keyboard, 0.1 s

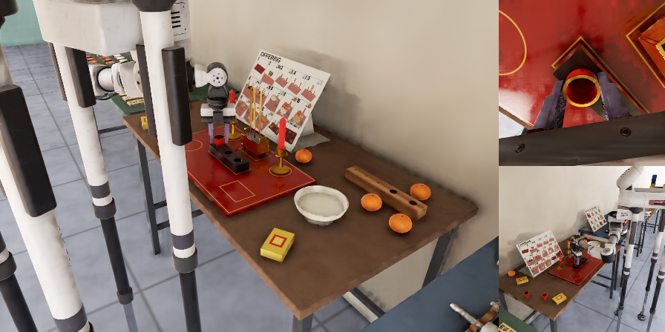R -99 562 1154, 0 100 1, 100 0 5, 38. Base. Camera 631, 0 50 87, 100 -1 0

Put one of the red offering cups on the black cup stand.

> f1 x38
